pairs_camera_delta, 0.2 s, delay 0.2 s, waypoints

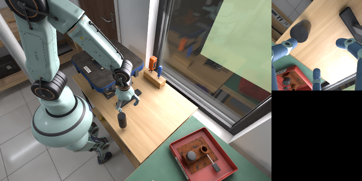R -55 72 781, -1 60 80, 52 -68 52, 84, tips 0 -51 146, 43 25 147, -43 25 147. Base. Camera 916, 0 -61 -79

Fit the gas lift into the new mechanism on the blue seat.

position x=-24 y=+44 z=-21 rotation rx=-0.7 ry=-1.3 rz=-1.2 grip=+1 thumb thumb_x=+0 thumb_y=+0 thumb_z=+0 index index_x=+0 index_y=+1 index_z=+0 middle middle_x=+0 middle_y=+0 middle_z=+0 | base forward=+0 left=+0 turn_left=+0.0
